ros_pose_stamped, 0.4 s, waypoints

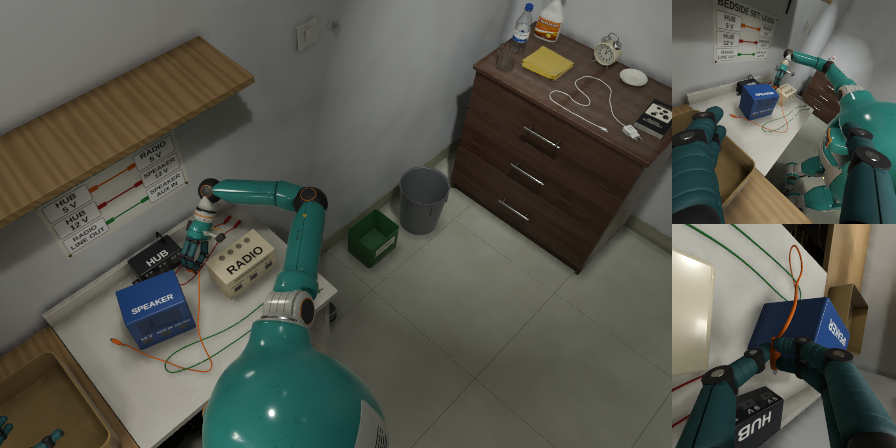R 409 -392 154, 8 73 -68, 20 66 73, 1, tips 0 -20 147, 12 -3 137, -12 -2 138. L 450 183 410, -11 -95 -30, -94 0 33, 126, tips 0 75 145, 12 -74 147, -12 -74 147. Base. Camera -227 376 1553, 15 -59 -80, -97 -25 0
right_pose: {position: {x: 0.4090, y: -0.3924, z: 0.1541}, orientation: {x: -0.112, y: -0.910, z: -0.399, w: 0.002}}
right_gripper: {position: 0.0006}
right_thumb: {thumb_x: 0.0000, thumb_y: -0.0199, thumb_z: 0.1475}
right_index: {index_x: 0.0115, index_y: -0.0025, index_z: 0.1373}
right_middle: {middle_x: -0.0115, middle_y: -0.0018, middle_z: 0.1378}
left_pose: {position: {x: 0.4499, y: 0.1830, z: 0.4104}, orientation: {x: 0.636, y: -0.498, z: 0.308, w: 0.503}}
left_gripper: {position: 0.1261}
left_thumb: {thumb_x: 0.0000, thumb_y: 0.0751, thumb_z: 0.1454}
left_index: {index_x: 0.0115, index_y: -0.0741, index_z: 0.1465}
left_middle: {middle_x: -0.0115, middle_y: -0.0741, middle_z: 0.1465}
base: {forward: 0.0000, left: 0.0000, turn_left: 0.000}

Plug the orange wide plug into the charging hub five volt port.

right_pose: {position: {x: 0.4771, y: -0.4109, z: 0.1362}, orientation: {x: -0.172, y: -0.877, z: -0.445, w: -0.049}}
right_gripper: {position: 0.0004}
right_thumb: {thumb_x: 0.0000, thumb_y: -0.0058, thumb_z: 0.1398}
right_index: {index_x: 0.0115, index_y: -0.0128, index_z: 0.1327}
right_middle: {middle_x: -0.0115, middle_y: -0.0136, middle_z: 0.1311}
